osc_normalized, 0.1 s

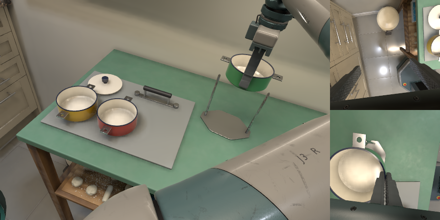R 660 -415 236, 0 0 -100, -99 15 0, 4. L 587 403 330, 0 0 -100, 0 -100 0, 128. Base. Camera 82 -320 584, 72 15 -68, 31 -94 13

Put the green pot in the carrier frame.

[0.001, 0.002, -0.036, 0.000, 0.000, 0.000, 1.00, 0.000, 0.000, 0.000, 0.000, 0.000, 0.000, -1.00, 0.000, 0.000, 0.000]
